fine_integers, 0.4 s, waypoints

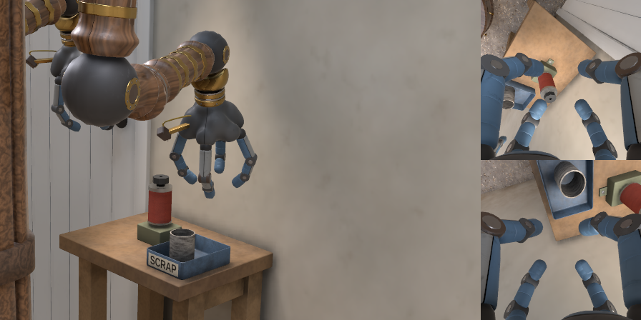R 510 -65 1008, 28 12 -95, 84 44 31, 74, tips 0 -47 179, 46 0 178, 0 46 179, -46 0 179. L 481 270 1088, 30 3 -95, 19 98 9, 70, tips 0 45 178, 45 0 178, 0 -45 179, -45 0 179. Camera -745 -1060 1450, 78 58 -24, 61 -79 5
51032,-6503,100841,15237,25071,3754,7352,0,-4685,17866,4619,-6,17832,-31,4628,17857,-4630,14,17855,48080,27029,108815,2880,28300,820,7035,0,4513,17838,4464,-13,17844,-1,-4482,17872,-4501,-31,17860

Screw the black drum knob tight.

done
